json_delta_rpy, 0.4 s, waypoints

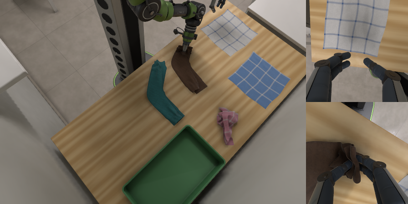R 267 66 804, -2 8 -100, -25 96 9, 2, tips 0 -17 145, 12 2 147, -12 3 147. L 321 331 904, 21 1 -98, -28 -96 -7, 30, tips 0 24 145, 12 -23 146, -12 -23 146. Base. Camera 441 -624 1750, -16 29 -94, 86 51 1

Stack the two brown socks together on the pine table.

{"right": {"position": {"x": -0.1, "y": -1.8, "z": 13.6}, "rotation": {"roll": 14.6, "pitch": 3.7, "yaw": 0.4}, "grip": 0.00, "thumb": {"thumb_x": 0.0, "thumb_y": 23.7, "thumb_z": -11.7}, "index": {"index_x": 0.0, "index_y": -19.8, "index_z": -10.9}, "middle": {"middle_x": 0.0, "middle_y": -20.0, "middle_z": -11.0}}, "left": {"thumb": {"thumb_x": 0.0, "thumb_y": -0.3, "thumb_z": -0.1}, "index": {"index_x": 0.0, "index_y": 0.2, "index_z": -0.1}, "middle": {"middle_x": 0.0, "middle_y": -0.3, "middle_z": 0.1}}}
